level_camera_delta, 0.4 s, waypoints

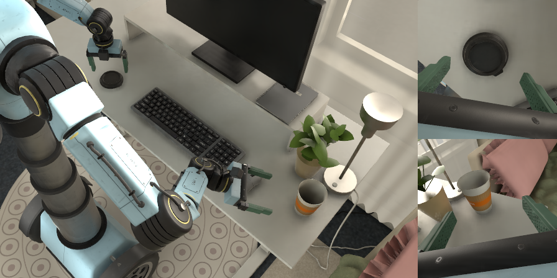R 199 992 536, 94 34 -9, -9 -1 -100, 104. L -333 1058 1086, 0 100 -1, 100 0 -3, 110. Camera 1124, 3 81 59, 100 -3 0

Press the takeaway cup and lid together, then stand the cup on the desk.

R559533507500487501494 L497528503500500500500
